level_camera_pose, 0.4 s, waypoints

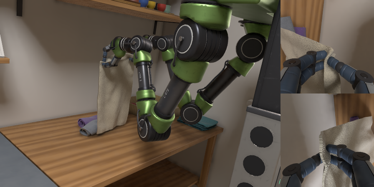R -25 135 1337, -53 69 48, 48 72 -50, 0, tips 0 -5 142, 12 6 144, -12 6 144. L -147 158 1202, -53 70 48, -55 -72 43, 0, tips 0 8 142, 12 -9 145, -12 -10 145. Base. Camera 533, 3 23 97, 99 -13 0
R494534584447569548548572450000t500500500i500500500m500500500 L463540550447570548445428543000t500500500i500500500m500500500 B500500500

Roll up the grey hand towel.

R495530583446569549547573450000t500517490i500487493m500487493 L464535549446568550446427541000t500482490i500516492m500516493
